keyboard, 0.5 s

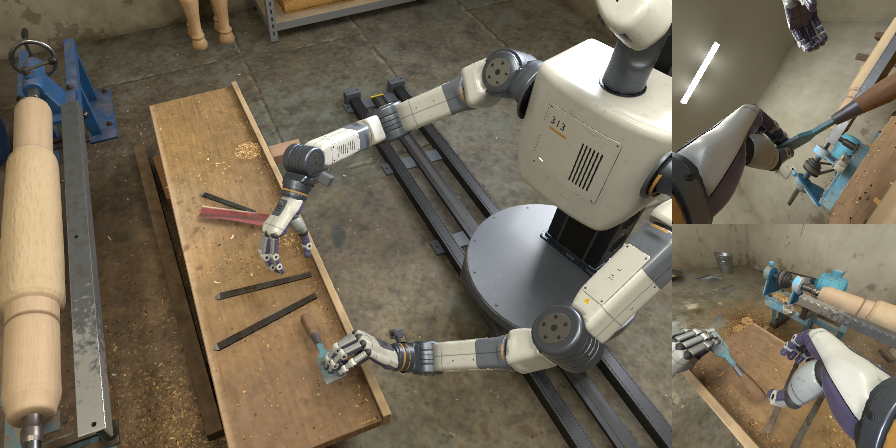R -129 949 718, 21 87 -44, -77 -13 -63, 60, tips 15 9 124, 21 84 126, 4 85 126, -13 85 122, -28 87 109. L -50 1043 513, -89 18 -43, 33 89 -33, 0, tips 15 -38 124, 18 -52 124, 5 -53 125, -12 -53 122, -28 -50 110. Base. Camera 1159, -3 76 65, 100 4 0

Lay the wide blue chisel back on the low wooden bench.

R> x1 L> d5 f55 s14 i18 q5 l11 thumb -1 -1 -1 index 0 -4 3
